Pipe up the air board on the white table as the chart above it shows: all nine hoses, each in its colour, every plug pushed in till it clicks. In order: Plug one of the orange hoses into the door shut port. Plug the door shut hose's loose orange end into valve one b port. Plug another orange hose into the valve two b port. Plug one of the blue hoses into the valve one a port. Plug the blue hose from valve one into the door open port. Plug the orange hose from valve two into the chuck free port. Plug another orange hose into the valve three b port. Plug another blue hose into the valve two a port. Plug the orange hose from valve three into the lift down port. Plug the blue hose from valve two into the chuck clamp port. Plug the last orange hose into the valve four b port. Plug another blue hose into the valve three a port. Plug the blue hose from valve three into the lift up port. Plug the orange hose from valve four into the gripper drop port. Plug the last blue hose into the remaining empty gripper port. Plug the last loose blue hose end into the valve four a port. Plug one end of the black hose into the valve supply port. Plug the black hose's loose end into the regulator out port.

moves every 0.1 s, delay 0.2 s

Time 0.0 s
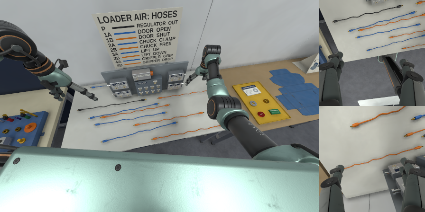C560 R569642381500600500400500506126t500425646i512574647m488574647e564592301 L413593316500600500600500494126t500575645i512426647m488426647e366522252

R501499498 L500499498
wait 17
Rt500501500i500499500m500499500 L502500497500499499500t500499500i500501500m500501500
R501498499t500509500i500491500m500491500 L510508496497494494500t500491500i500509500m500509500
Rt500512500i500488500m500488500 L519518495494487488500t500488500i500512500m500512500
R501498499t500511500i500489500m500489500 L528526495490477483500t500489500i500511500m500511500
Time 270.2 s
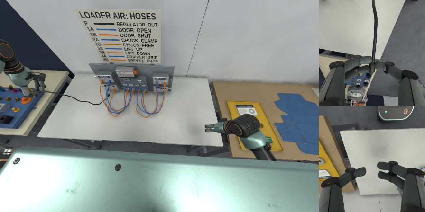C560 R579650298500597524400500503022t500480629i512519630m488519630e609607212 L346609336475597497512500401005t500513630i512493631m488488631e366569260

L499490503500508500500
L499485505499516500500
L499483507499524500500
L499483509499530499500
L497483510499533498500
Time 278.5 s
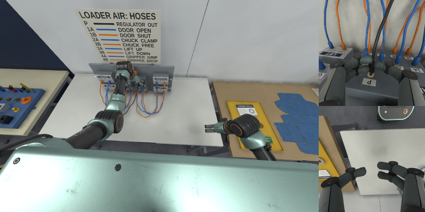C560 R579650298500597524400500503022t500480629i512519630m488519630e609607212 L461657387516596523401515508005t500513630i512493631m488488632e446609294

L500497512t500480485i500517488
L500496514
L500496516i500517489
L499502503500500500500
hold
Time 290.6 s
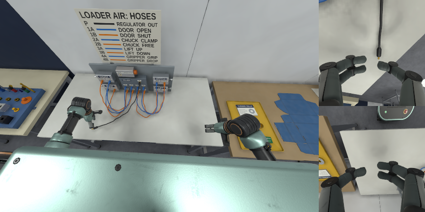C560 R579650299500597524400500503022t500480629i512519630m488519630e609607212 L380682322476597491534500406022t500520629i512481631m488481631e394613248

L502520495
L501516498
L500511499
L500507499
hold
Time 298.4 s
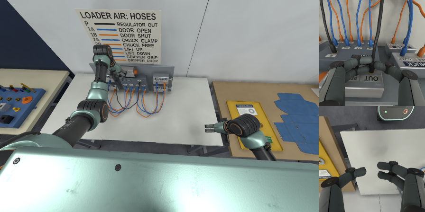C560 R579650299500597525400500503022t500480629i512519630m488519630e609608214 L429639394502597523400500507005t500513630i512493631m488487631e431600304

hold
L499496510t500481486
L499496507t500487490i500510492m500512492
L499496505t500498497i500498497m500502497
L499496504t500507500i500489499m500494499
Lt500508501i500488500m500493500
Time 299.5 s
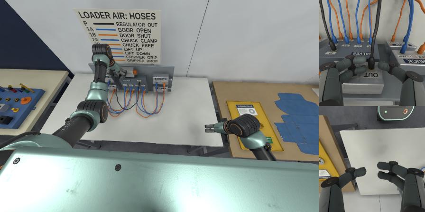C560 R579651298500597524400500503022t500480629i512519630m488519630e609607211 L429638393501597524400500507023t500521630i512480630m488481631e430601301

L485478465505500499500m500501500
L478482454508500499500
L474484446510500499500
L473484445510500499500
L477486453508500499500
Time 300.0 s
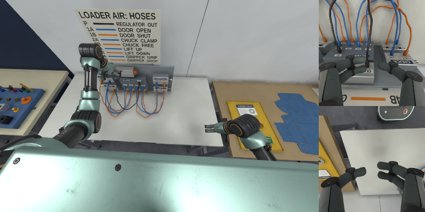C560 R579651298500597524400499503022t500480629i512519630m488519630e609607211 L423627379502595531400500507022t500520629i512481630m488481631e420609290

L481489461506500499500
L484491467505500499500
L486492471504501499500
L489492475503501499500
L493493482
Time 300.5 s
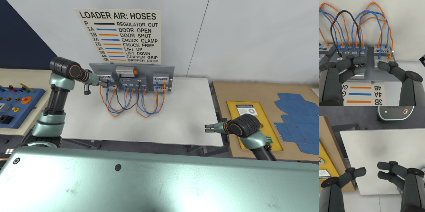C560 R579650299500597524400500503022t500480629i512519630m488519630e609607212 L413621357502589545400499506022t500520629i512481630m488481631e387603264

L496495489
L499498495
hold
hold
hold
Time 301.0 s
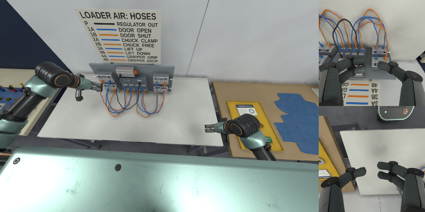C560 R579650299500597524400500503022t500480629i512519630m488519630e609608212 L409618349503588547400500507022t500520629i512481630m488481631e370583254

hold
hold
L500498498
hold
hold
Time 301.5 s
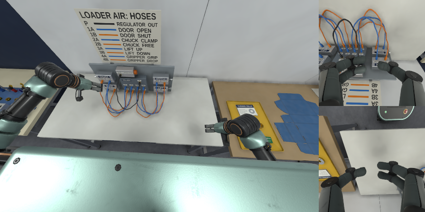C560 R579650299500597524400500503022t500480629i512519630m488519630e609607212 L409618349503588547400500507022t500520629i512481630m488481631e370582254

hold
hold
hold
hold
hold
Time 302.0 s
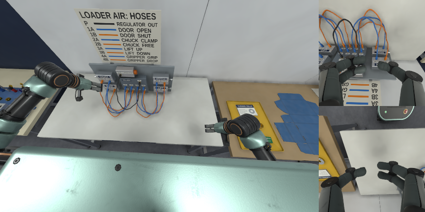C560 R579650299500597524400500503022t500480629i512519630m488519630e609607212 L409618349503588547400500507022t500520629i512481630m488481631e369582253

hold
hold
hold
hold
hold
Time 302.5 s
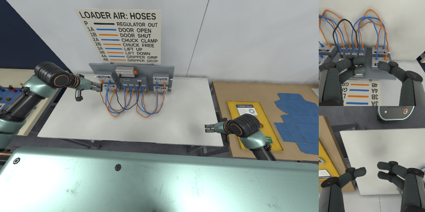C560 R579650299500597524400500503022t500480629i512519630m488519630e609607212 L409618349503588547400500507022t500520629i512481630m488481631e369582253

done
